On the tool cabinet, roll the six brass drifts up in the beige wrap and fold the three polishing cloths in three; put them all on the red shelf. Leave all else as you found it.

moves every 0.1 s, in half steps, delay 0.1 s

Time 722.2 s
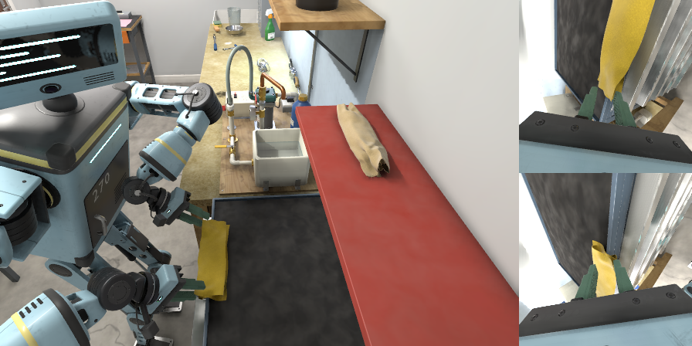C542 R464677340564569533438572468029e376624267 L460677395577563505437577495030e459609448

R489510501499498502500 L487510501500500492500
R489514501 L490514499502500494500
R492518500 L494516500502500494500
R498518501501500498500 L499516502
R504514501 L502514501501500498500
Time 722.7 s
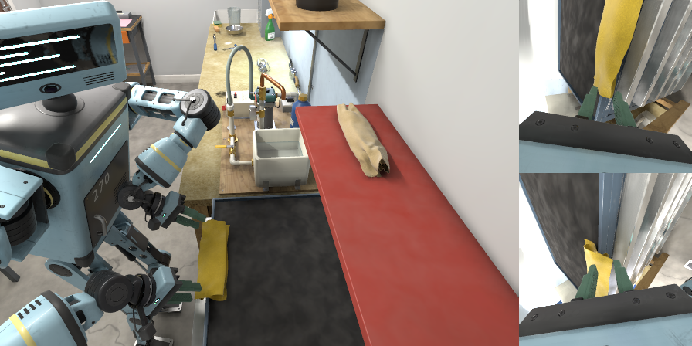C542 R462681340564570533439572467029e375625267 L458680395581559506442581496030e457612444

R504510501501500498500 L504512501501500498500
R504506501 L504508501
hold
R501500502
hold
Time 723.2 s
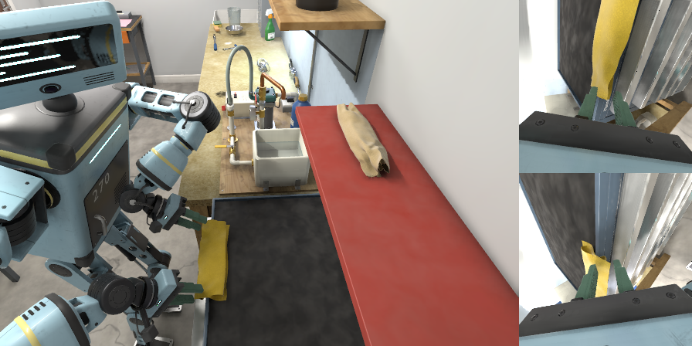C542 R463682340564569534439572468029e376626267 L459682395581558506442582496030e457613444

hold
R500500500501500498508 L501500498501500498508
R502500501 L504500499
R504500501 L506500500
R508500502502500501500 L510498501498500499500
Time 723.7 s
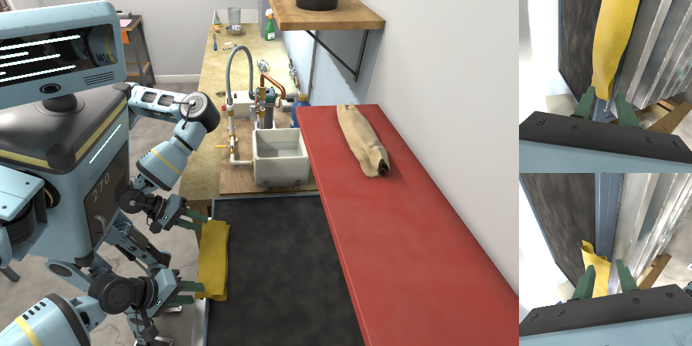C542 R463682341565568534440573468037e376626267 L459682395582557506443582497038e457613444

R510500503 L512498501
R510500503 L512498501
R510498503 L512498501
R510498503501500498500 L512498501
R509498504 L510496501
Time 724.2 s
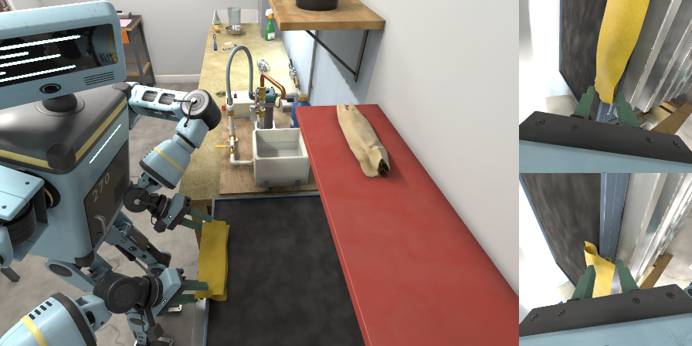C542 R466682341565568534440574468037e379627267 L463681395582557505443582496038e458612446

R509496504 L508496500
R507494504 L506494500
R504492501 L504492501
R502490501 L502490501e498488499
R500490500 L500490500
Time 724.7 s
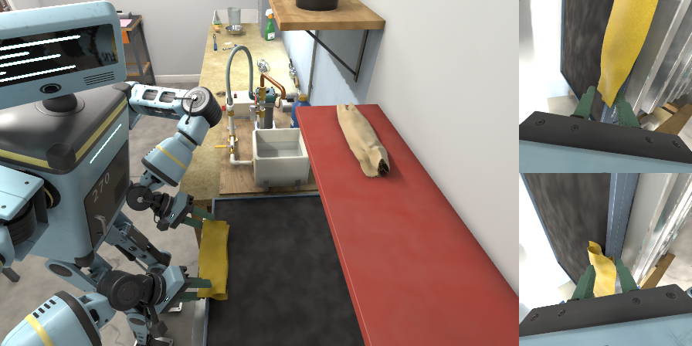C542 R467680342565568535440574468037e380627267 L464679395582557505443582496038e458610447

R500490500 L500492500
R501492498 L500494500
R502494501 L502496501
R500496500
R500498500 L500498500
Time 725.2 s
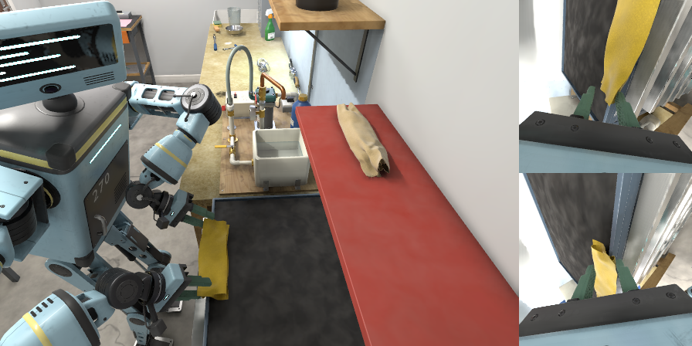C542 R467678342565568534440574468037e380626267 L464678395582557505443582496038e458609447

hold
L500500500
R500500500500500500462
R496502499
R494504498
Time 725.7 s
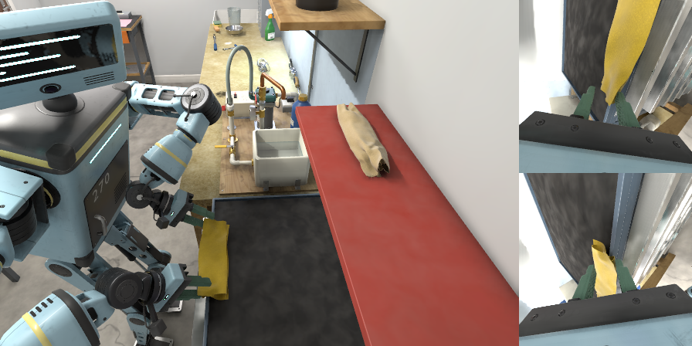C542 R467678342565568534440574468021e380626267 L464678395582557505443582496038e458609447

hold
hold
hold
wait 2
L498500499500500500508
L496502501
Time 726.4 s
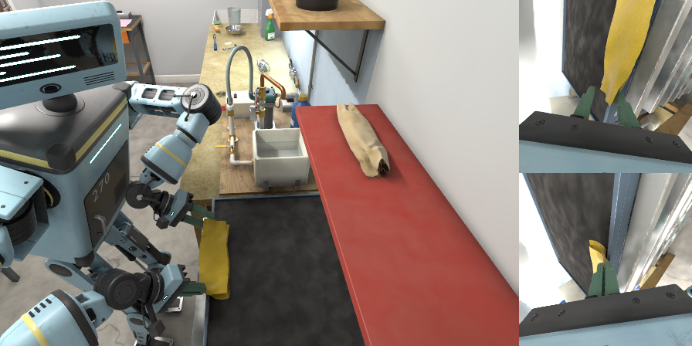C542 R467679342565568534440574468002e379626267 L464678395582557505443582496038e458609447

L491502502
L489502501
L488504499
L488504499
L489504501
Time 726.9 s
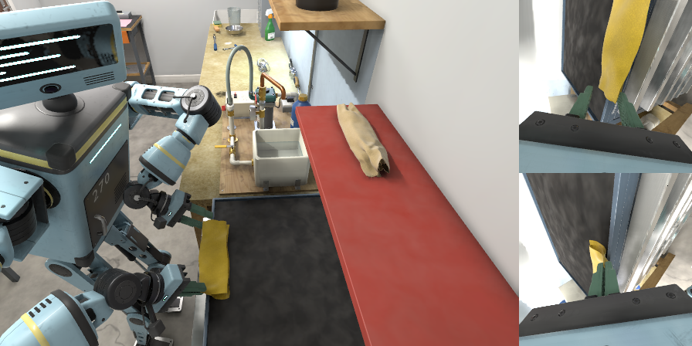C542 R467679342565568534440574468002e379626267 L462679395582557505443582496046e458610446

L491504502502498501500
L491506502
L492508500500500500500
L494510500
L496510501501500498500
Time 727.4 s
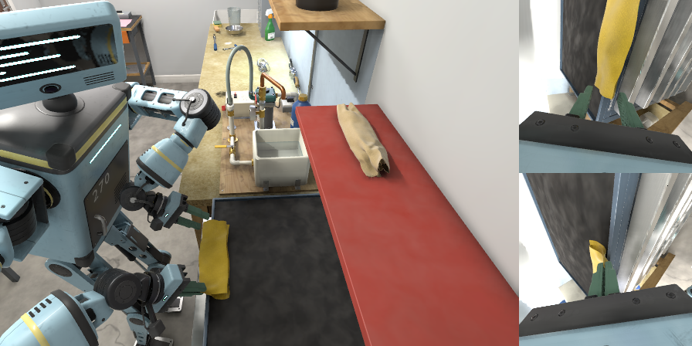C542 R467679342565568534440574468002e379626267 L459680396582557506443582496046e457612444

L499510502
L501510502499500496500
L506510502
L506506502501500498500
L504504501
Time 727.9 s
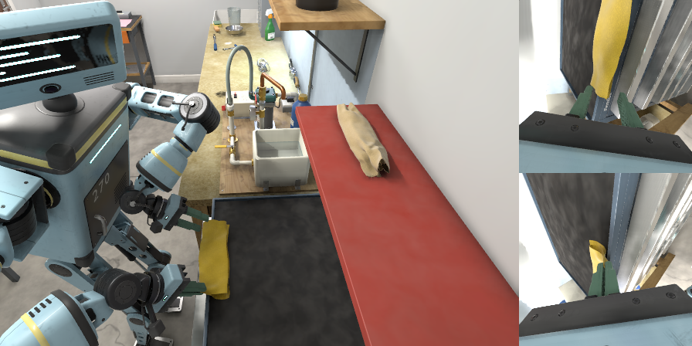C542 R467679342565568534440574468002e379626267 L460683396583555506445584496046e457614443

L502502501
hold
hold
L502500501
L504500499
L506500500
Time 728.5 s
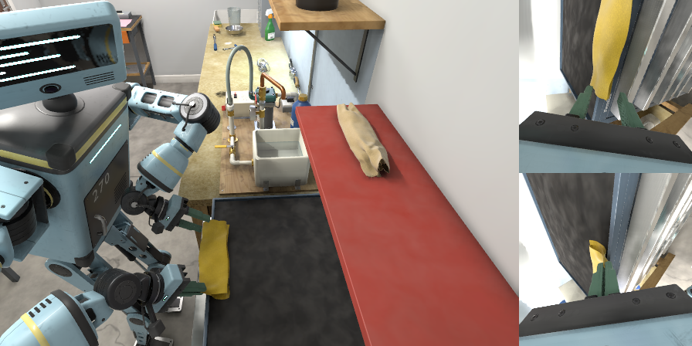C542 R467679342565568534440574468002e379626267 L460683396583555506445584496046e457614443

L508500500
L510500501
L510500501
L510500501
L510500501
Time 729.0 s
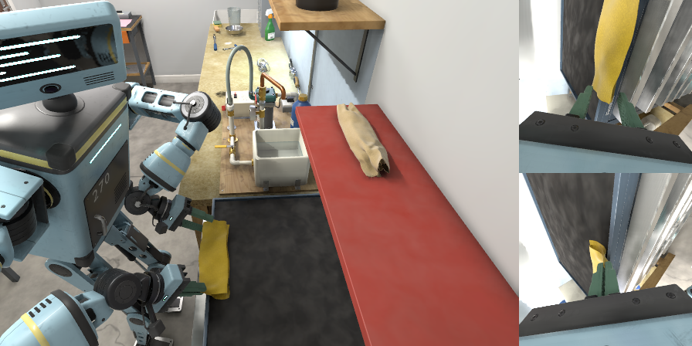C542 R467679342565568534440574468002e379626267 L463683396583555506445584496046e458613445

L510500501501500498500
L510500501
L509498498
hold
L502500499
